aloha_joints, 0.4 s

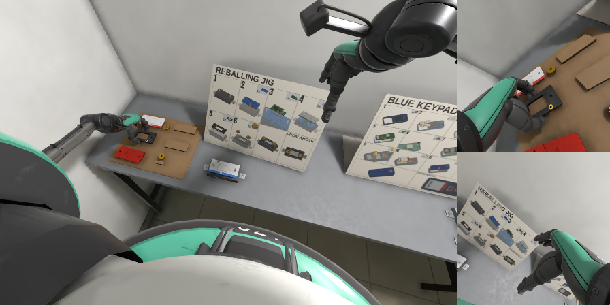R joints 76 48 -68 128 -127 95 -108, 419 -100 391, 0 0 -100, 100 0 0, 96, tips 15 -12 123, 21 106 124, 4 106 125, -13 107 122, -28 104 102. L joints 3 48 -11 68 61 -34 -15, 447 495 24, 0 0 -100, -100 -1 0, 50, tips 15 -14 124, 23 -80 126, 6 -79 126, -10 -41 66, -21 -39 60. Torso joints 440. Base. Camera 68 17 665, 51 13 -85, 25 -97 0
[0.047, 0.833, -0.187, 1.187, 1.066, -0.593, -0.268, 0.52, 0.015, -0.014, 0.124, 0.023, -0.080, 0.126, 0.006, -0.079, 0.126, -0.010, -0.041, 0.066, -0.021, -0.039, 0.060, 1.328, 0.842, -1.193, 2.242, -2.211, 1.653, -1.882, 1.00, 0.015, -0.012, 0.123, 0.021, 0.106, 0.124, 0.004, 0.106, 0.125, -0.013, 0.107, 0.122, -0.028, 0.104, 0.102, 0.440, 0.000, 0.000, 0.000]

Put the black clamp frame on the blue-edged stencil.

[0.046, 0.834, -0.187, 1.187, 1.065, -0.593, -0.267, 0.34, 0.016, -0.032, 0.122, 0.023, -0.072, 0.125, 0.006, -0.070, 0.124, -0.010, -0.041, 0.063, -0.021, -0.039, 0.057, 1.328, 0.842, -1.193, 2.243, -2.211, 1.653, -1.882, 1.00, 0.015, -0.012, 0.123, 0.021, 0.106, 0.124, 0.004, 0.106, 0.125, -0.013, 0.107, 0.122, -0.028, 0.104, 0.102, 0.440, 0.000, 0.000, 0.000]
